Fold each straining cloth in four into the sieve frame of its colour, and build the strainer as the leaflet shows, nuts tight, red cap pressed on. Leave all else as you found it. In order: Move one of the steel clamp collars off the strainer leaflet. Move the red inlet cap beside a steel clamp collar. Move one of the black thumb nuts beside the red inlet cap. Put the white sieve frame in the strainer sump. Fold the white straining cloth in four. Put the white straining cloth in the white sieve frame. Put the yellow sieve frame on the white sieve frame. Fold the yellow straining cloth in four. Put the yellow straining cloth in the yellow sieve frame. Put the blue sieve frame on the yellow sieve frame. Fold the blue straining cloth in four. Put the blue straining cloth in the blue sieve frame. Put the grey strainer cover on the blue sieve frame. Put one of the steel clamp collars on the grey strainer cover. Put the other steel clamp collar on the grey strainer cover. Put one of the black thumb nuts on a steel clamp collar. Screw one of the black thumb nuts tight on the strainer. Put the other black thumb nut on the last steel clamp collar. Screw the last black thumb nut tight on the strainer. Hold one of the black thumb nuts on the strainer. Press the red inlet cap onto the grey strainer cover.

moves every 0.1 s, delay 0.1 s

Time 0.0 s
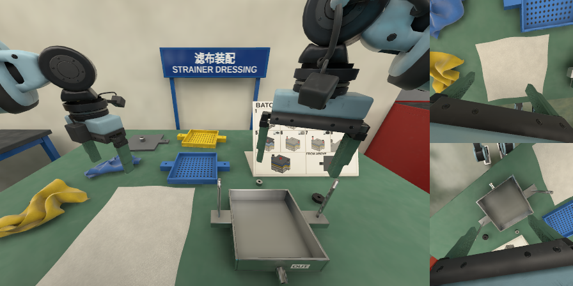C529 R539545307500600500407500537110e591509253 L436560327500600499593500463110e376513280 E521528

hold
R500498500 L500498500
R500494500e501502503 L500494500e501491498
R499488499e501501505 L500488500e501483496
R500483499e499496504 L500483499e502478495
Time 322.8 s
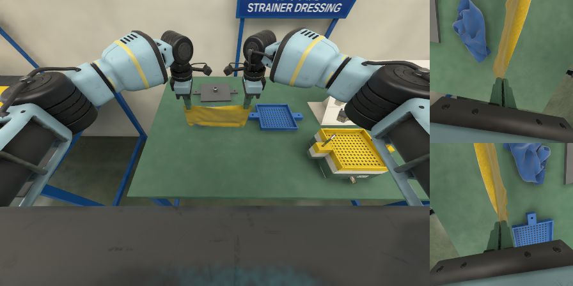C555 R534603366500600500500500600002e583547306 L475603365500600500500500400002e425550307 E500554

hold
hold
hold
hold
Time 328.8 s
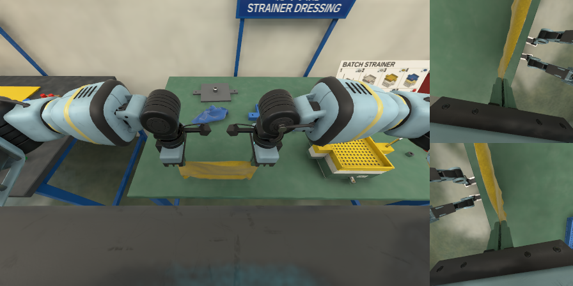C555 R534610306500600500500500600002e610551295 L475610306500600500500500400002e398556297 E500554

R500504504 L500504504499500500500
R500507507498500500500 L500507507498501500500
R500509510497500500500 L500509509497500500500
R500511511497500500500 L500511511497500500500
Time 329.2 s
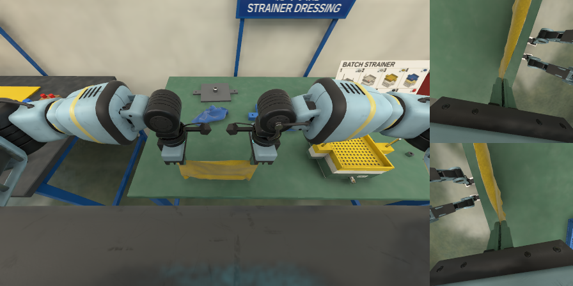C555 R534612308500600497500503600002e609552295 L475613308500600498500498400002e399557297 E500554

R500512512497500500500 L500512513497500500500
R500513513496500500500e494503503 L500513514496500500500
R500513514496500500500 L500513514496500500500
R500512514496500500500 L500512514496500500500
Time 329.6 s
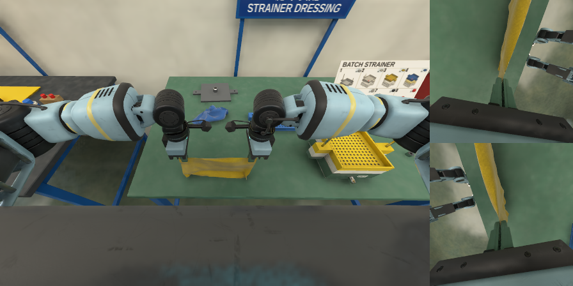C555 R534619315500600491500509600002e606554297 L475619314500600491500491400002e401561298 E500554

R500512513496500500500 L500512513496500500500
R500512513496500500500 L500512513496500500500
R500512513496500500500 L500513513496500500500
R500512514496500500500 L500512513496500500500
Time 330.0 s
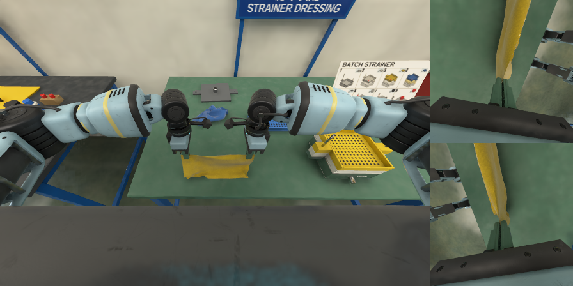C555 R534623320500599485500515599002e604557298 L475623319500599485500485401002e403563299 E500554

R500512514496500500500 L500512513496500500500
R500512513496500500500 L500512514496500500500
R500512514496500500500 L500512514496500500500e510502504
R500512514496500500500 L500512514496500500500
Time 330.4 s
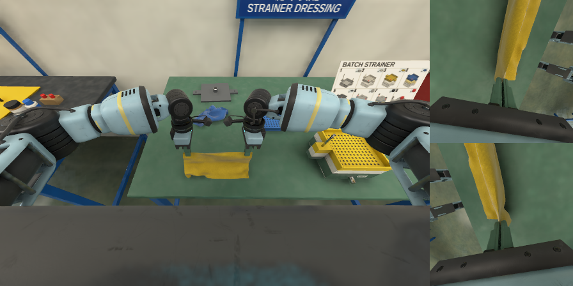C555 R534629326500598478500522598002e598561300 L475629326500598478500478402002e409566300 E500554

R500512514496500500500 L500511514496500500500
R500511514496500500500 L500511514496500500500
R500511514496500500500 L500511514496500500500
R500511514496500500500 L500512513496500500500
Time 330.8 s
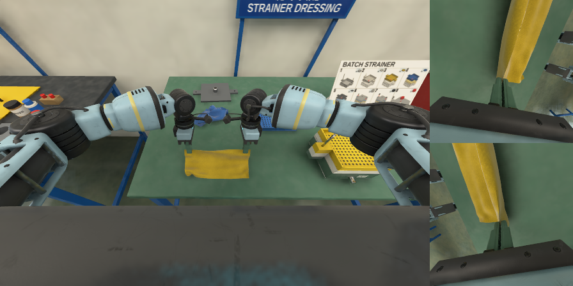C555 R534633332500596472500528596002e594563301 L475634331500596472500472404002e413567301 E500554

R500511514496500500500 L500512514496500500500
R500511514496500500500 L500511514496500500500
R500511514496500500500 L500511514496500500500
R500511515496500500500 L500511514496500500500
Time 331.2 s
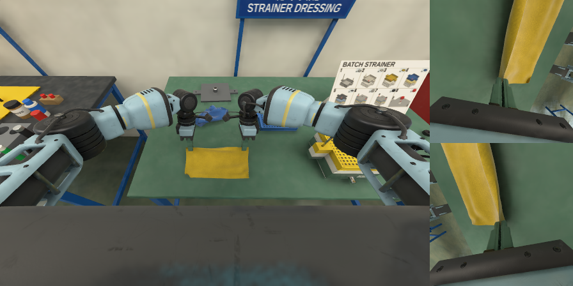C555 R534639339500594465500535594002e584567303 L475639338500594465500465406002e423570303 E500554

R500511515496500499500 L500511514496500500500
R500509513497500499500 L500510512497500500500
R500508509498500500500 L500508510498500500500
R500505506498500500500 L500505507498500500500
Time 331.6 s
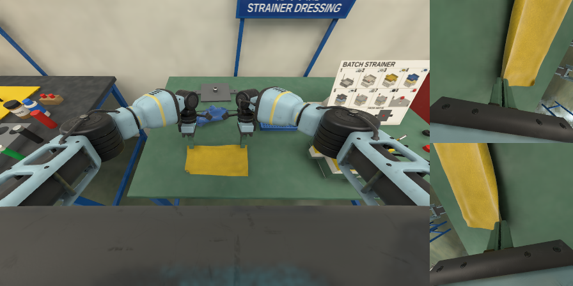C555 R534643344500592460500540592002e574570304 L475643344501592460500460408002e433572304 E500554

R500503504 L500503504
hold
R500501501
hold
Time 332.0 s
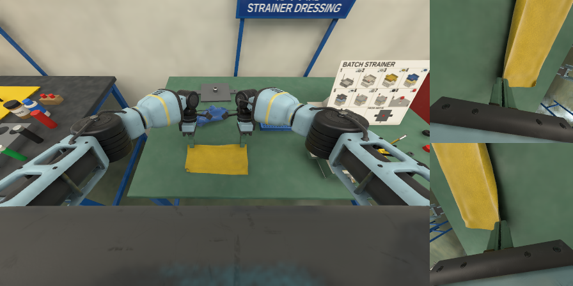C555 R534644345501591459500541591002e571570305 L475644345500591459500459409002e436573304 E500554

hold
R500500500500500500514 L500500500500500500514
hold
hold
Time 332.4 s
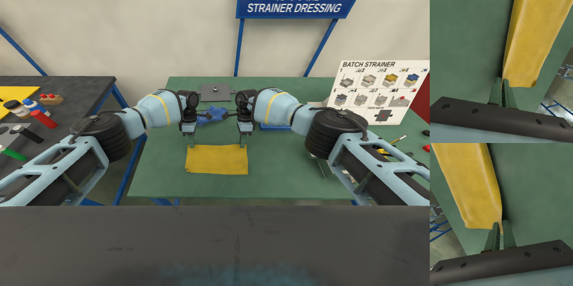C555 R534644345501591459500541591015e571570305 L475644345500591459500459409011e436573304 E500554

hold
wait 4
R500499503501500500500 L500500504501500500500
R500498507503500500500 L500498507503500500500
R500496511505500500500 L501496511505500500500
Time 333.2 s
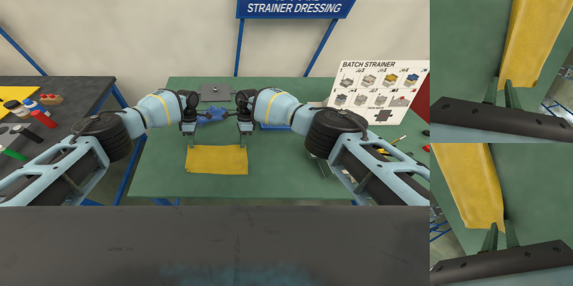C555 R534644346501592460500540592016e571570305 L475644346500592460500460408016e436573304 E500554

R500494513507500500500 L500494513507500500500
R500490511508500500500 L500489512509500500500
R500486508509500500500 L500485509509500500500
R500484506508500500500 L500485506508500500500
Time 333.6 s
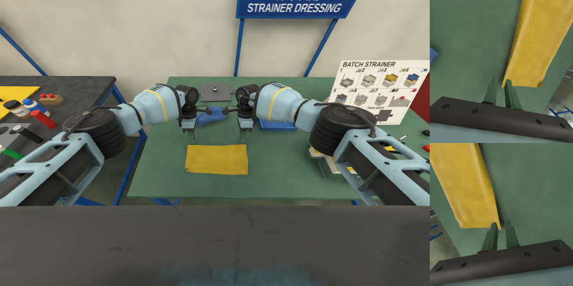C555 R534640351501596470500530596016e573567305 L475640351500596471500471404016e434570304 E500554

R500487504507500500500 L500487504507500500500e486489501
R500490503505500500500 L500490502505500500500e490490502
R500494501503500501500 L500493501
L500498500501500500500
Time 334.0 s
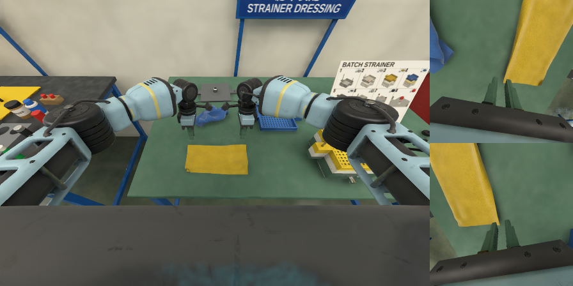C555 R534635353500598480500520598016e580563305 L475635352500598480500480402016e427566305 E500554

R500499501500500500500 L500499501
hold
hold
R501498498501503500519 L500499499500500500519
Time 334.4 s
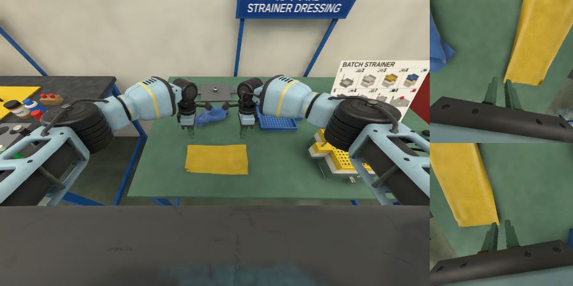C555 R534635353500598480500520598016e580563305 L475635352500598480500480402016e427566305 E500554

R503496497502505500500 L501498497501500500500
R504493495503508499500 L501496496
R504491493504512499500 L501495495502500500500
R505490492504515499500 L501494493503500500500
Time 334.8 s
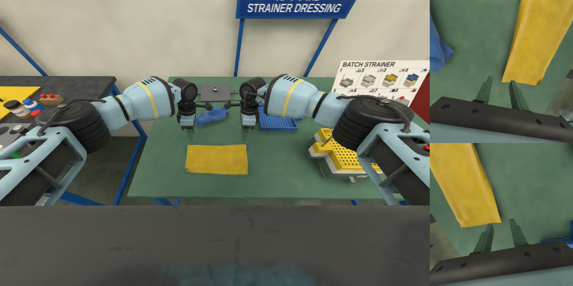C555 R535633351500599484510516598035e584562305 L475634351500598481500481402035e425565305 E500554

R507489491505516499500 L502494492503500500500
R507488491505517498500 L502493493503500500500
R507487490505517498500 L502493493503500500500
R507488490505517498500 L501493493503500500500
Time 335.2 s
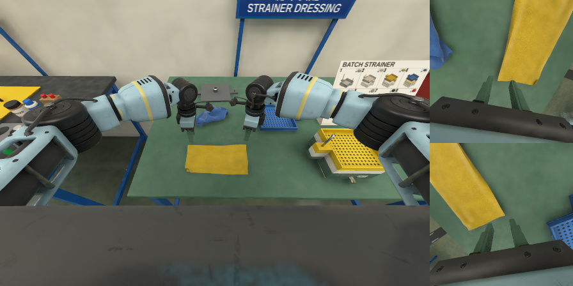C555 R538627347499600493537507593035e596558301 L476631348500599487500487401035e419563304 E500554

R507490491505517499500e517490494 L502493492503500500500
R506491492504517499500 L502493492503500500500
R506493492502517499500 L502494492503500500500
R505495493501517499500 L502494492502500500500
